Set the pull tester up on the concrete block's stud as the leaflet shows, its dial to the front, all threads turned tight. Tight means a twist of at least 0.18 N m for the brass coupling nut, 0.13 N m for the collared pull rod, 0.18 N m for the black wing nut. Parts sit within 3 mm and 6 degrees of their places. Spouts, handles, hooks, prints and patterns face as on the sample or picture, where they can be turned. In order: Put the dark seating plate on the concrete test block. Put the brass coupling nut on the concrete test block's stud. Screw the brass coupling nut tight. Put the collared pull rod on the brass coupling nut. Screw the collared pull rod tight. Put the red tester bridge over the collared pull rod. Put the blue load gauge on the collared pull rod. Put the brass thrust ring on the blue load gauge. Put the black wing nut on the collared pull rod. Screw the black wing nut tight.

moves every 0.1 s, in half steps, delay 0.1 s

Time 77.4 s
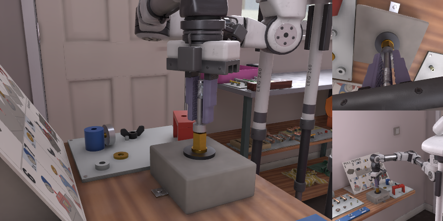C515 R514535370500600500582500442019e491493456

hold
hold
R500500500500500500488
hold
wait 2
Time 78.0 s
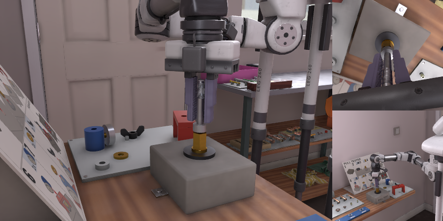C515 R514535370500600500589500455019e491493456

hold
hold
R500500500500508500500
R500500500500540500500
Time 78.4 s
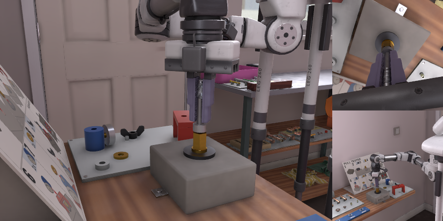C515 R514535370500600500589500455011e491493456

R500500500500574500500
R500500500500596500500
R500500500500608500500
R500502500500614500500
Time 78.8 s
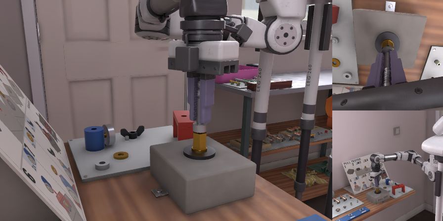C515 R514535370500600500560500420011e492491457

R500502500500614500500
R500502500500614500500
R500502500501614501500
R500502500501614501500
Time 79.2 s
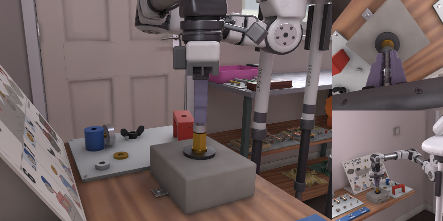C515 R514535370500600499481499402011e492487457

R500502500501614499500
R500502500503614500500
R500502500503614500500e503484500
R500502500503614500500
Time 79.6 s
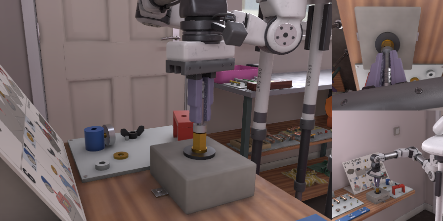C515 R514535370500600499415499448011e493482458

R500502500503614500500
R500502500501616499500
R500502500501616499500
R500502500501614499500
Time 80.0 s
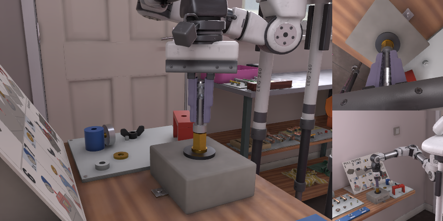C515 R514535370500600499404500529011e494478459

R500502500501614499500
R500502500501614499500
R500502500501614499500e504488499
R500502500501614499500e497510497
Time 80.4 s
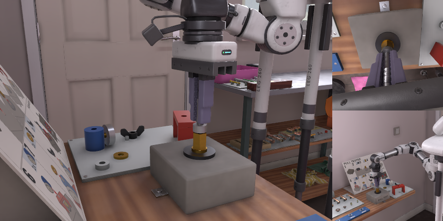C515 R514535370499600499457500590011e496471459

R499502501501614499500
R499502501501614499500e501496499
R500502500501612499500e497508500
R500502500501602499500
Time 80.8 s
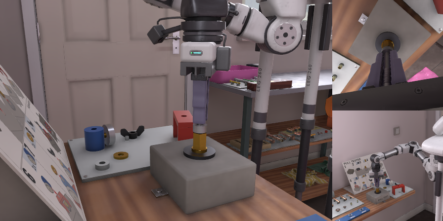C515 R514535369499600499538501593011e496471459

R499502501501586499500
R499502501501550499500
Re499504501
hold
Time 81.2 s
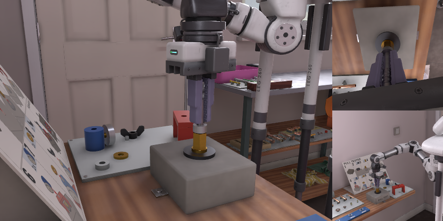C515 R514535369499600500583501555011e497469458

hold
R500500500500500500500
hold
hold
hold
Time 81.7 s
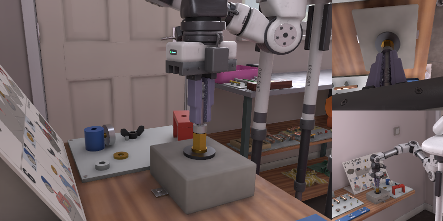C515 R514535369499600500584501554011e496470458

R500500500500500500510
R500500500500500500508
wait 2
R500500500500496500500
R500500500501466499500
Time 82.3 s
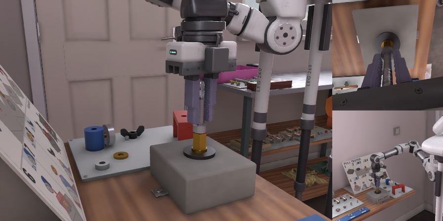C515 R514535369499600500584501554019e496470458

R499502501500432497500
R499502501499406499500
R500500500500394500500
R501500499500388500500
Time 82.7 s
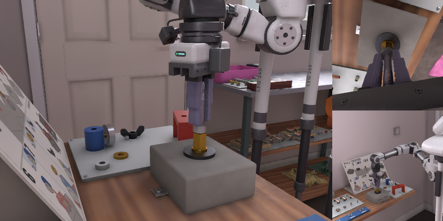C515 R513535370500600500554500584019e495473459

R500500500500386500500
R500500500499386499500
R500500500499386499500
R500500500500386500500
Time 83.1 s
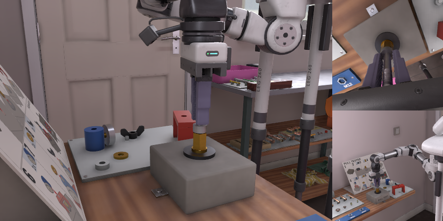C515 R514535370500600500475500597019e494478458

R500500500500386500500e494528497
R500500500499386499500
R500500500499386499500
R500500500499386501500
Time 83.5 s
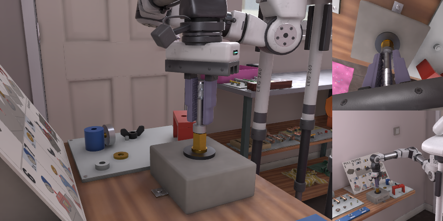C515 R514535370500600500411500546019e493484458

R501500499499384501500
R500500500500384500500
R500500500500386500500
R500500500500386500500
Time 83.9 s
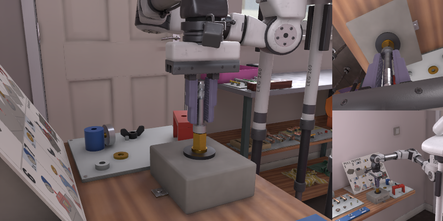C515 R514535370500600500406500465019e492488457

R500500500500386500500
R500500500501386499500
R500500500501386499500
R500500500499386499500e500496503
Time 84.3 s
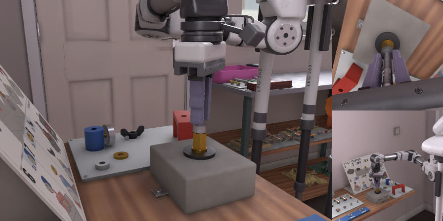C515 R514535370500600500463500407019e492491457

R500500500499386499500e501488501
R500500500500386500500
R500500500500388500500
R500500500500396500500
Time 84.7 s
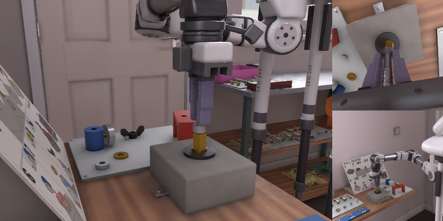C515 R514535370500600500544500410019e492490457

R500500500500408500500
R500500500500442500500
R500500500500478500500
hold
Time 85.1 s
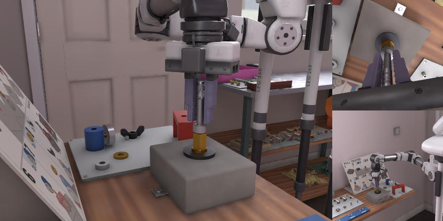C515 R514535370500600500588500453019e491493456

hold
R500500500500500500488
hold
hold
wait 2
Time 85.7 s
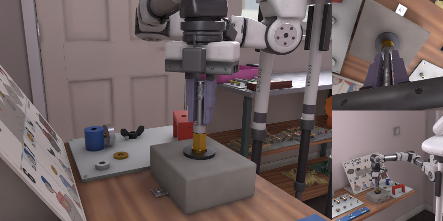C515 R514535370500600500589500455011e491493456

hold
R500500500500512500500
R500500500500534500500
R500500500500562500500
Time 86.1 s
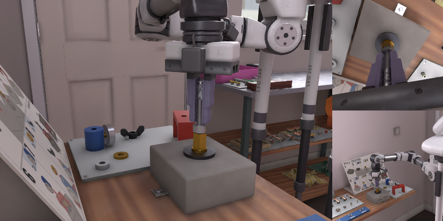C515 R514535370500600500586500449011e491492456

R500500500500588500500
R500500500500606500500
R500500500500614500500
R500500500500614500500
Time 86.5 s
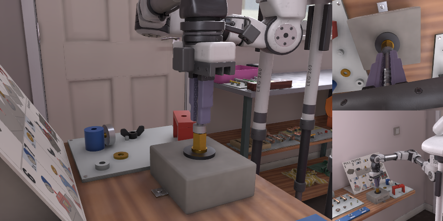C515 R514535370500600500537500407011e492490457

R500500500501614501500e501488501
R500502500501614501500
R500502500500614500500
R500502500503614500500
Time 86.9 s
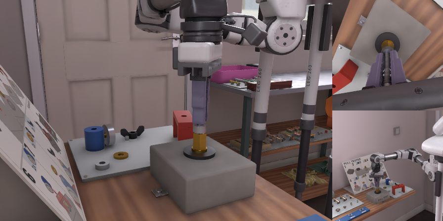C515 R514535370500600499456499410011e492487457

R500502500503614500500
R500502500503614500500
R499502501503614500500
R499502501503614500500
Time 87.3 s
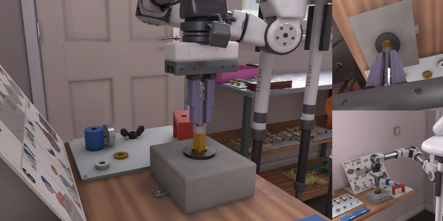C515 R514535370500600499404499472011e493482458

R499502501503616500500
R499502501501616499500e506480497
R499502501501614499500
R499502501503614500500
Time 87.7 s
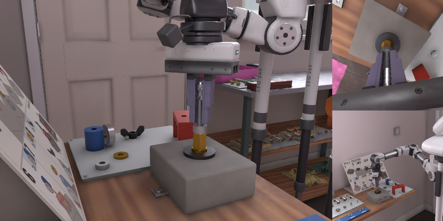C515 R514535370499600499415500553011e494477459

R499502501501614499500
R499502501501604499500
R499502501501582499500e501498499
R500502500501566499500e493522499
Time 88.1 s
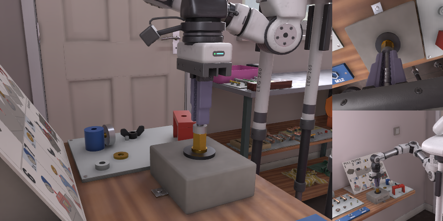C515 R514535369499600499477501597011e496471459

R500502500501560499500
R499502501501556499500
R499502501501544499500
R499502501501532499500
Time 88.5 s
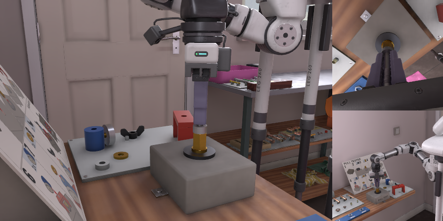C515 R514535370499600499518501598011e496472459

R499502501501524499500
R499502501501516499500
R499502501501508499500
hold
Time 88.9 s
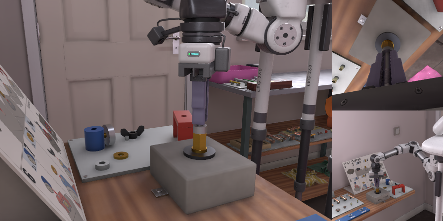C515 R514535370500600499532501595011e496470459

hold
R500502500500502500540
R500502500500502500540
R499502501503502500540
R499502501503500500540
R501500499500500500533
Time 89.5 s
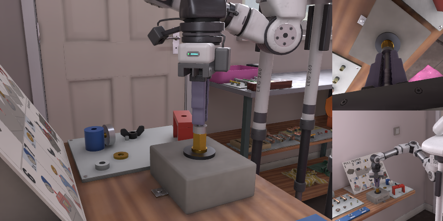C515 R513536370500600500533500594020e496470459

hold
hold
R500500500
R500496500500496500500
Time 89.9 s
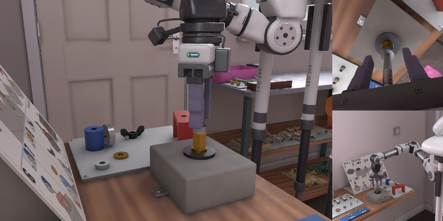C515 R514536370500600500533500594053e496470458

R500484500500488500500
R500466500500474500500
R500442500500458500500
R500426500500446500500
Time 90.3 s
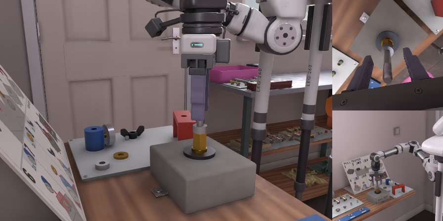C515 R514531370500600500520500598053e497469459

R499418501500440500500
R497428508500436500500e501496504
R497448523500436500500
R497476545500436500500
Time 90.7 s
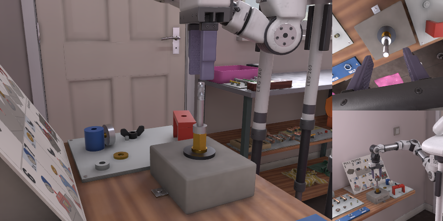C515 R514515371500600500475500597053e498467459

R494504571500436500500
R492526586500436497500
R492542592500438497500
R492554592500438500500
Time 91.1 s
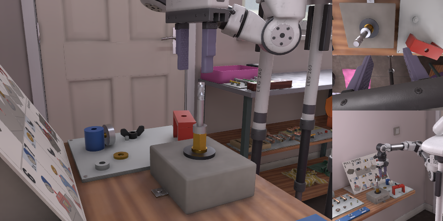C515 R512516386500600500434501575053e495472472

R494560590500436500500
R494564588501436499500
R494566582501436499500
R494562571500438500500e518546578
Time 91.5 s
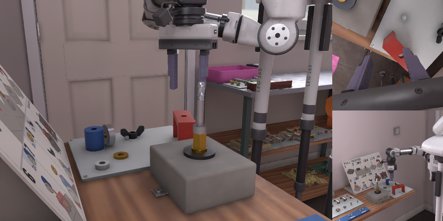C515 R510529405500600500407500538053e495484491

R497554557500440500500e521522564
R497544540500448500500e517516545
R498532521500462500500e510514527
R499518510500478500500e504512510
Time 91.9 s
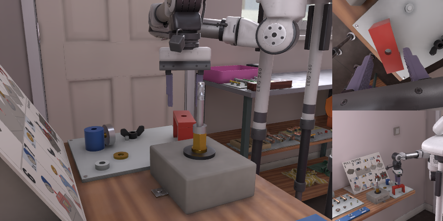C515 R509540416500600500400500498053e499492505

hold
R500500500500498500500
R500500500
hold
R500504500
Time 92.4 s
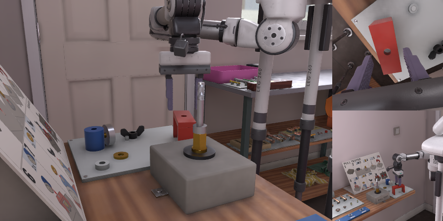C515 R509542417500600500400500491053e499493507

R500512500
R501522499
R501530499
R501532499
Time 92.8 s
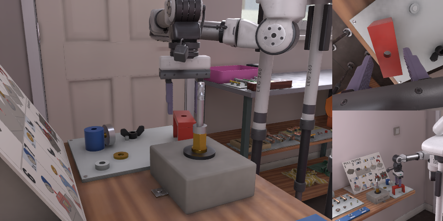C515 R509545417500600500400500492053e499494507

R500526500
R500514500
R500506500
hold
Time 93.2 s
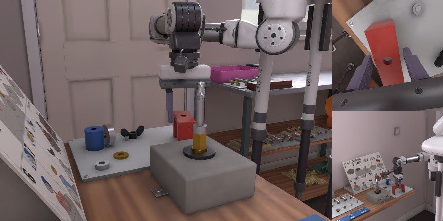C515 R509550417500600500400500492053e499497507

hold
hold
R500500500500500500481
hold
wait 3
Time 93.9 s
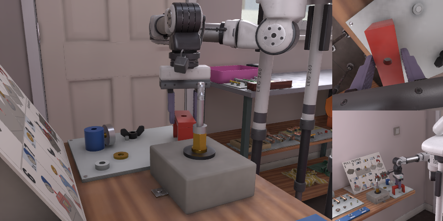C515 R509550417500600500400500492040e499497507

hold
R500494500
R500486500
R500470497500500500490
R501452490
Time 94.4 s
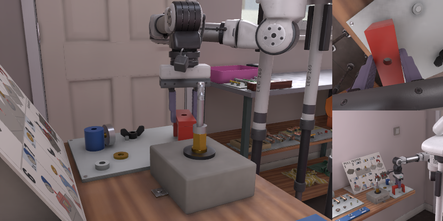C515 R510549417500600500400500492040e499496507

R507436476501496499500
R513430453500490500500
R520430435500486500500
R525434425500484500500
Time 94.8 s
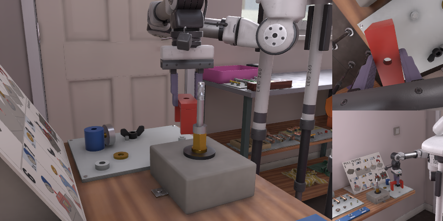C515 R511537411500600500401500488040e497490500

R523438421500484500500
R523442418500482500500
R526448415500482500500
R527454417499482501500
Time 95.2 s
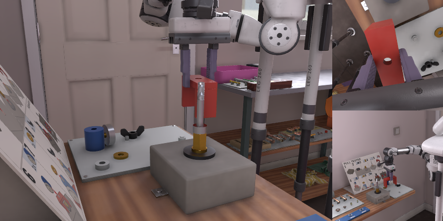C515 R516523395501600500403501476040e494481481

R525464425499482501500
R520476435500484500500
R514490452500486500500
R507502470500490500500
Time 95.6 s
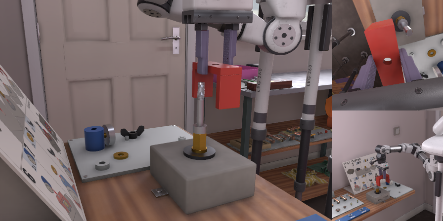C515 R522515379500600501407500464040e494476463

R503506486499494501500
R501504496
hold
hold
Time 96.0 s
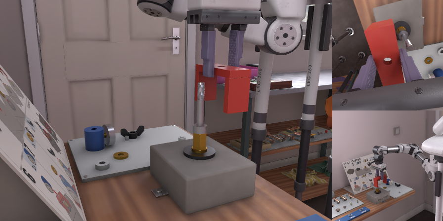C515 R523516374500600500409500459040e494476458

R493500496
R482500490
R468502484
R461502480499500499500
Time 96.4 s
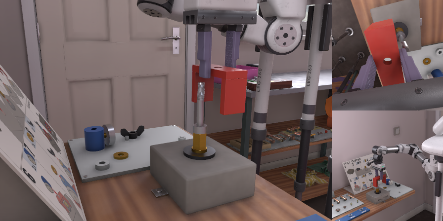C515 R520516373500600500409500459040e494476458

R466504483
R476506487
R489508494
R496508499e497512497
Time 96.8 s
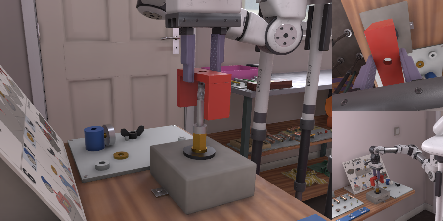C515 R514518370500600500409500459040e494478457

R500508500
R500512500
R500522500
R500534500
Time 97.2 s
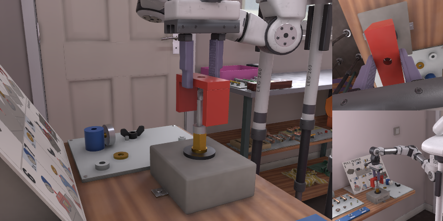C515 R514521370500600500409500459040e494480457

R501550501500498500500
R501560501
R500554500
R501542501
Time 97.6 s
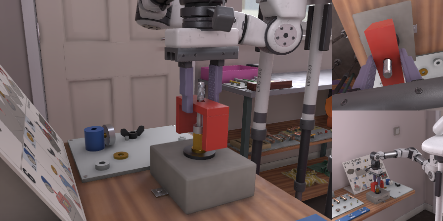C515 R514532370500600500409500458040e492485457

R501526501
R500512500
R500502500
R500500500
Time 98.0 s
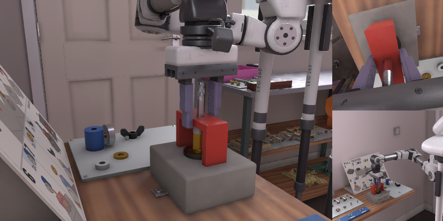C515 R514537370500600500409500458040e492488458

hold
hold
R500500500500500500517
hold
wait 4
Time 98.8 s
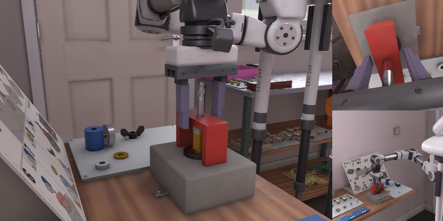C515 R514537370500600500409500458057e492488458

R500496500
R500484500
R500464500500502500500
R500442500500504500500
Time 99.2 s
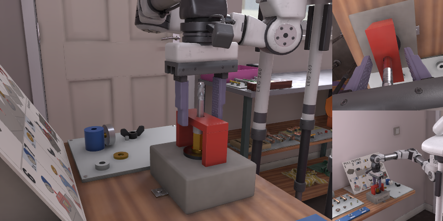C515 R514535370500600500409500458057e492487458

R499426499500512500500
R499418499500522500500
R493428504501532499500
R483446511503538500500
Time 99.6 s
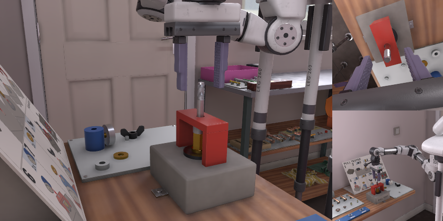C515 R514519370500600499405500469057e494479457

R464468524501542501500
R443492539500542500500
R428514552500542500500
R420528556500542500500
